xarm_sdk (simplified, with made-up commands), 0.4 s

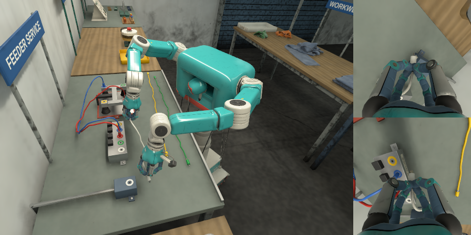R 547 -48 130, 11 -9 -99, -6 99 -9, 1, tips 0 -4 118, 6 0 118, 0 10 121, -11 0 121. L 664 264 117, 27 4 -96, 54 82 19, 1, tips 0 5 117, 5 0 116, 0 -10 120, -12 0 121. Base. Camera 926 654 782, -54 -55 -63, -75 66 7
right.set_servo_cartesian([547.4, -48.2, 130.4, -174.7, 6.2, -176.0])
right.set_gripper_position(8)
right.move_thumb(0.0, -4.5, 117.7)
right.move_index(5.6, 0.0, 118.0)
right.move_middle(0.0, 10.2, 121.0)
right.move_ring(-10.9, 0.0, 121.1)
left.set_servo_cartesian([663.8, 263.9, 117.2, 168.7, 11.6, 144.4])
left.set_gripper_position(8)
left.move_thumb(0.0, 5.0, 117.0)
left.move_index(4.9, 0.0, 116.2)
left.move_middle(0.0, -9.6, 120.3)
left.move_ring(-12.2, 0.0, 121.3)
base.move(0.0, 0.0, 0.0)

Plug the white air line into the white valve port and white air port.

right.set_servo_cartesian([583.7, -19.5, 148.7, -185.1, 16.1, -182.7])
right.set_gripper_position(0)
right.move_thumb(0.0, 7.4, 109.1)
right.move_index(-17.3, 0.0, 100.8)
right.move_middle(0.0, -16.0, 99.5)
right.move_ring(18.1, 0.0, 98.9)
left.set_servo_cartesian([679.3, 250.5, 143.4, 180.0, 21.3, 156.3])
left.set_gripper_position(0)
left.move_thumb(0.0, -13.9, 101.5)
left.move_index(-23.0, 0.0, 90.9)
left.move_middle(0.0, 24.2, 86.7)
left.move_ring(24.7, 0.0, 85.1)
